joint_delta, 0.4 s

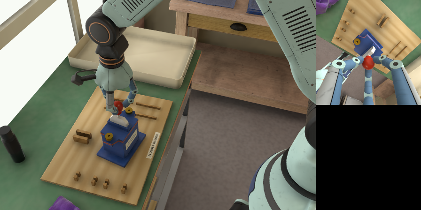R joints -15 24 105 -3 43 80, 453 124 197, 0 0 -100, 46 -89 0, 26, tips 0 -21 146, 18 10 147, -18 10 147. Torso joints 271. Base. Camera 4 525 814, 42 -55 -72, -79 -62 1

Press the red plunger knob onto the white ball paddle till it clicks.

R506502516512468486485t500508497i488495494m510493495
